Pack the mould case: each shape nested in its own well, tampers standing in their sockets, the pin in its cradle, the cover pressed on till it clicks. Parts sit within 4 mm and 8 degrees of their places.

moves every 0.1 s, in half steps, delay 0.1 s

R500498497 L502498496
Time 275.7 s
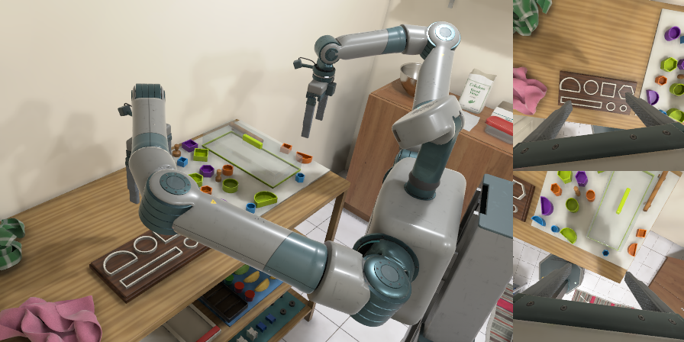C535 R568694593500600500543500590128e652614599 L450704508500600500543500590128e475647427

B504500503
B515500509
B528499516
B536499521
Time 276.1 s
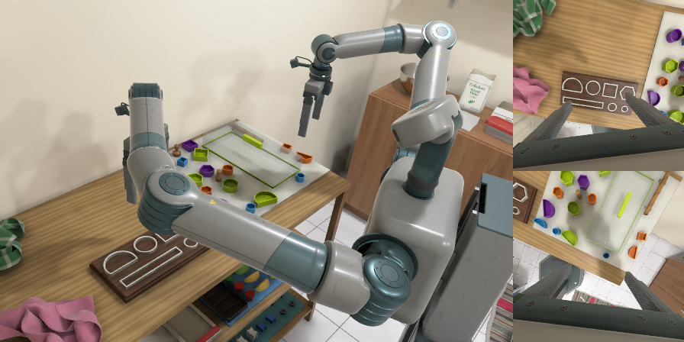C535 R563693594499600500541500591128e648614600 L447703506500600500541500591128e473647426

R493502501 B536499521
L501498499 B529500517
B516500509
hold
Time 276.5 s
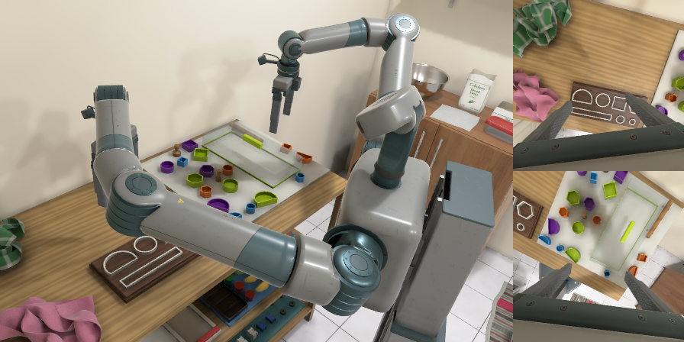C535 R540694598501600499536500593128e626614608 L429705504501600499536500593128e462647424

hold
hold
hold
hold
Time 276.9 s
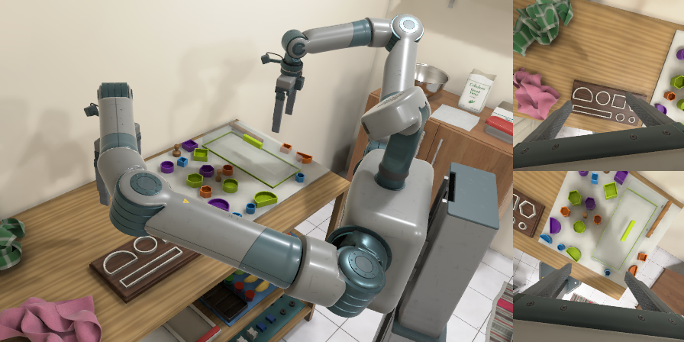C535 R542693597500600500536500593128e626614609 L431703503500600500536500593128e461647424

hold
hold
hold
hold
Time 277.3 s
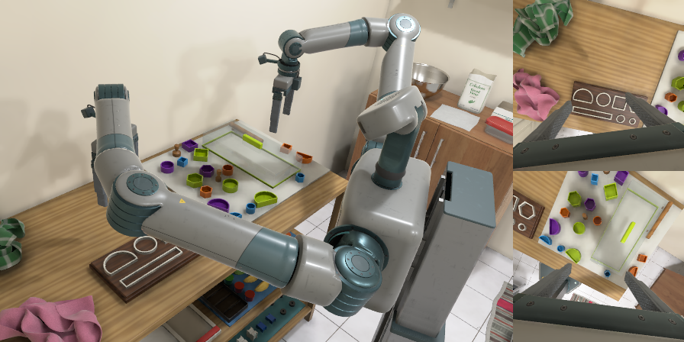C535 R541694597500600500536500593128e625614609 L430704503500600500536500593128e461647424

hold
hold
L500500497
hold
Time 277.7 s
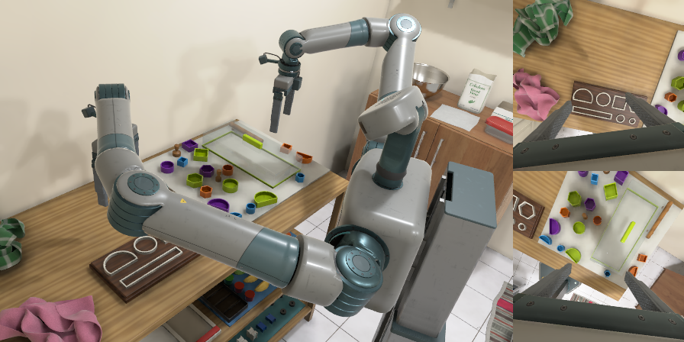C535 R541694597500600500536500593128e625614609 L430704503500600500536500593128e461647424

hold
R506498500500502500500
R508498503
R511498506499504501500
R514500509500506503500
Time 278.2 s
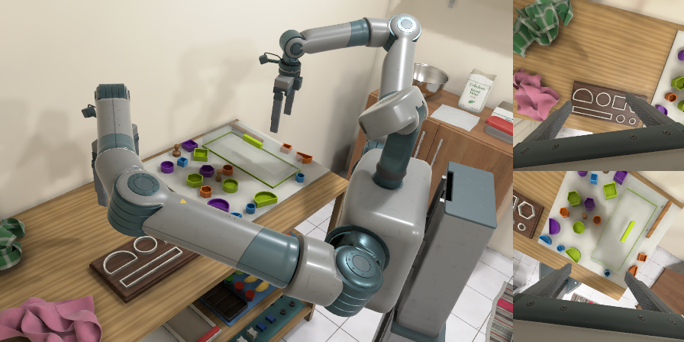C535 R542694597500600500537500593128e626614609 L430704503500600500536500593128e461647424

R517500512498508504500
R521502513497510503500e523514503
R522502515497510503500e525516504
R524504516497512503500e528518504
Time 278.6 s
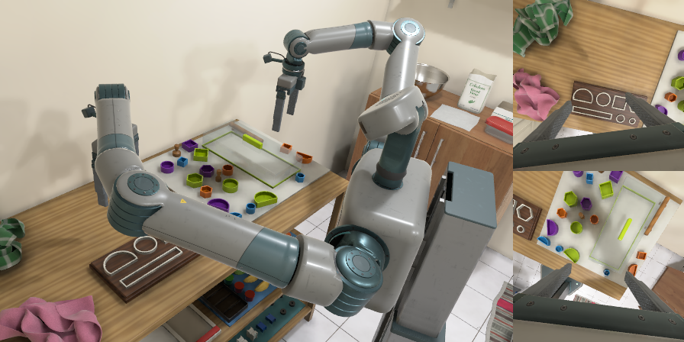C535 R544694599498600498541502591128e630617610 L430704503500600500536500593128e461647424

R525506518496512504500e532526508
R528510518496512504500
R529514516496514504500
R531516515493514504500 L503498497
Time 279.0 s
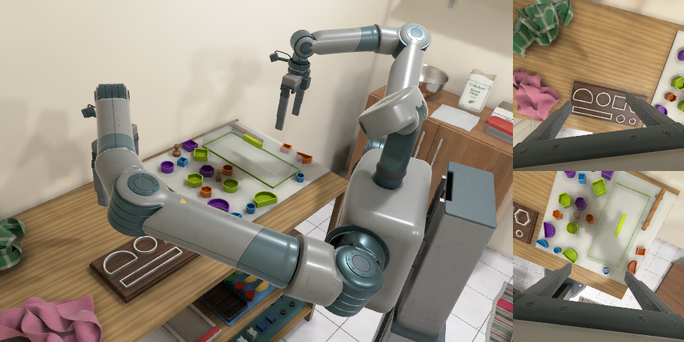C535 R548695603496600496547506588128e636622611 L430704503500600500536500593128e461647424

R529518514493514504500
R527522513493512504500
R524526508490512504500
R521530505490512504500e527560513
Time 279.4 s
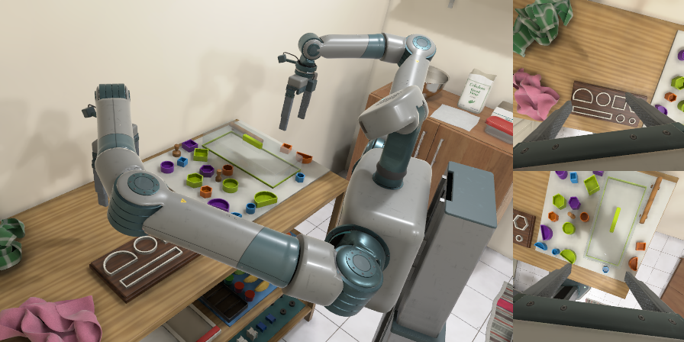C535 R553699606492599492554511584128e644630613 L430704503500600500536500593128e461647424

R518532502490512504500e524566516
R514534498489510503500e518572519
R507536493489508503500e511572520
R502538490487508504500e505576520
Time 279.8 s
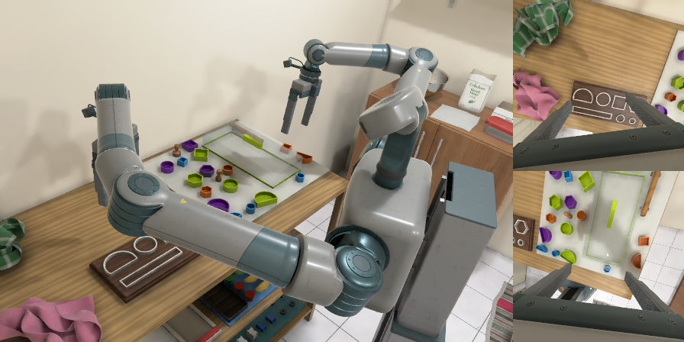C535 R556704607489598486559518579128e649641615 L430704503500600500536500593128e461647424

R496538484489506503500e498576521
R492538480489504503500e488580522
R485538476489500503500e478580523
R478536471489498503500e471582525
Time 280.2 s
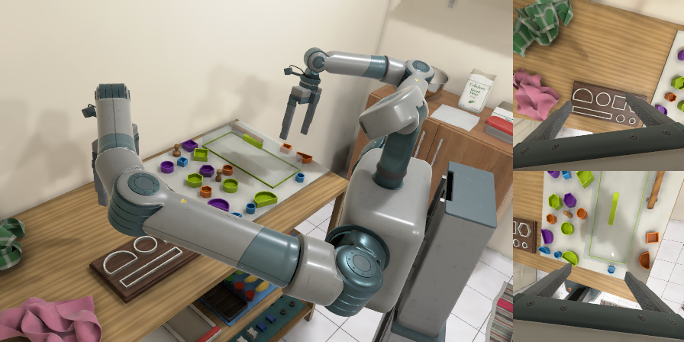C535 R555711605486597479561525575128e650653618 L430704503500600500536500593128e461647424

R473534468490496501500e461580526
R467532465492496500500e455574526
R464528462493494498500
R460524461494492500500
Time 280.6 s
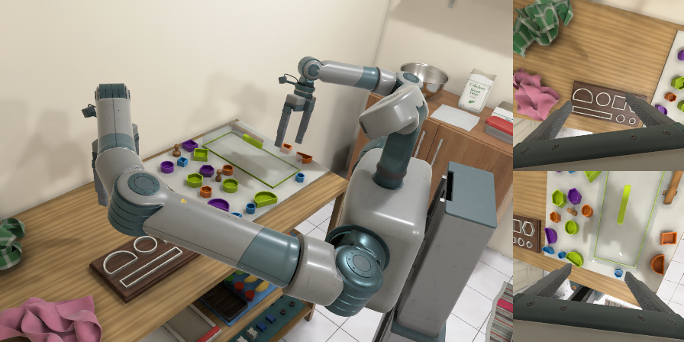C535 R551718600486595473560530574128e645665621 L430704503500600500536500593128e461647424

R459520459497490500500e437552521 Le501502504
R457516461497490500500e436544519
R454510458499490499500e427534519
R453508456501488499500e420526518
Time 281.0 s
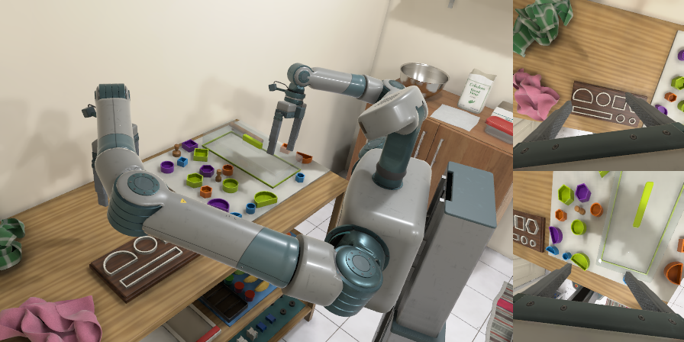C535 R544722594487594469557532576128e636674625 L430704503500600500536500593128e461647424

R456504459504488499500e419516513
R457500461506486497500e425510514
R460496464509488497500e425502511
R463494466510488496500e423492509
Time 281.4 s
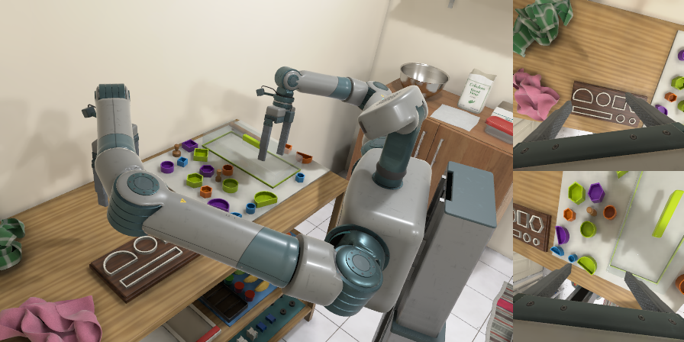C535 R536723588491595470551530580128e623677627 L430704503500600500536500593128e461647424

R463490469511488497500e426484507
R465488472511488497500e429484504
R468486475513490499500e433478502
R472486479514490498500e436474500 Le500502506
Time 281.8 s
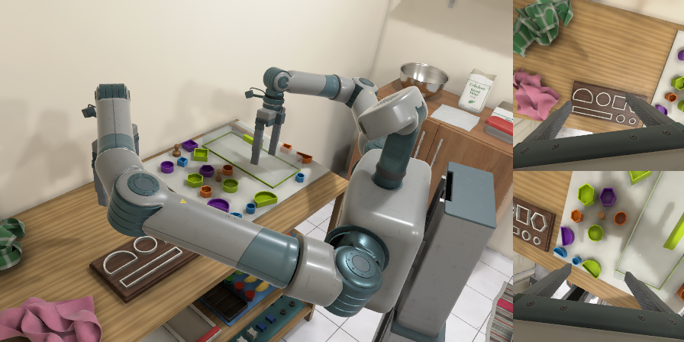C535 R529722583495597475546524585128e610675628 L430704503500600500536500593128e461647424

R474484481514490498500e439468497
R476484484514492498500e444466496
R479482487516492499500e448468494
R482482490516494499500e452466493
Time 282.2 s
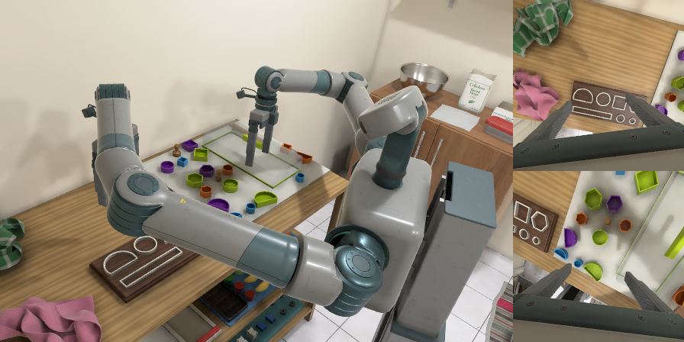C535 R524720580498599483541516590128e600670628 L430704503500600500536500593128e461647424

R483482491516494499500e459468495
R486484494513496499500e463472493
R489484494513496499500e465470492
R490486495510498499500e471472492
